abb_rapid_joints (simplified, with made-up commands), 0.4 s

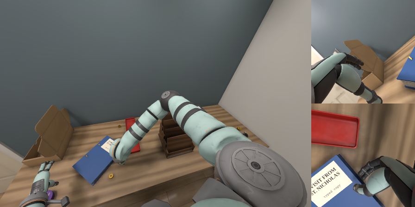R joints 83 37 -107 106 66 -58 -88, 447 -55 43, 72 40 -57, -50 -28 -82, 21, tips 12 23 104, 20 57 105, 6 56 105. L joints 6 27 -25 113 -15 -43 63, 502 187 100, 64 -6 -77, -76 7 -64, 80, tips 13 10 103, 17 -84 105, 3 -81 105. Torso joints 283. Base. Camera 110 -52 645, 62 -49 -61, -59 -81 5
T_ROB_R: MoveAbsJ [83.3,36.9,-107.4,106.2,66.4,-58.2,-88.1], v10, fine, tool0;
T_ROB_R: g_MoveTo 20.8;
T_ROB_R: Set_thumb [12.4,23.1,104.1];
T_ROB_R: Set_index [19.6,56.9,104.9];
T_ROB_R: Set_middle [5.5,56.1,105.0];
T_ROB_L: MoveAbsJ [5.9,27.4,-25.3,113.4,-15.2,-43.3,63.5], v10, fine, tool0;
T_ROB_L: g_MoveTo 80.3;
T_ROB_L: Set_thumb [12.9,10.1,103.4];
T_ROB_L: Set_index [17.3,-84.4,105.1];
T_ROB_L: Set_middle [3.4,-81.1,104.9];
Set_torso [282.9];
Set_base [0.0,0.0,0.0];

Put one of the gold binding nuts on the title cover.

T_ROB_R: MoveAbsJ [89.6,41.9,-106.4,115.5,71.6,-61.8,-85.4], v150, fine, tool0;
T_ROB_R: g_MoveTo 20.5;
T_ROB_R: Set_thumb [12.4,23.3,104.5];
T_ROB_R: Set_index [19.7,56.1,104.9];
T_ROB_R: Set_middle [5.4,56.4,105.0];
T_ROB_L: g_MoveTo 68.3;
T_ROB_L: Set_thumb [12.9,4.4,104.3];
T_ROB_L: Set_index [17.3,-75.8,105.5];
T_ROB_L: Set_middle [3.5,-72.9,105.0];
Set_base [-0.1,0.1,0.0];
